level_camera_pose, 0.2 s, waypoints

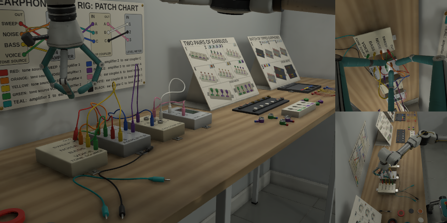R -231 182 811, -1 98 21, -10 -21 97, 26, tips 0 -20 167, 17 10 168, -17 10 168. Base. Camera 318, 0 25 97, 100 0 0
R442545453499598521490479597026t500500500i500500500m500500500 B500500500

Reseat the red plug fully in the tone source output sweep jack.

R441550454498596529492471595026
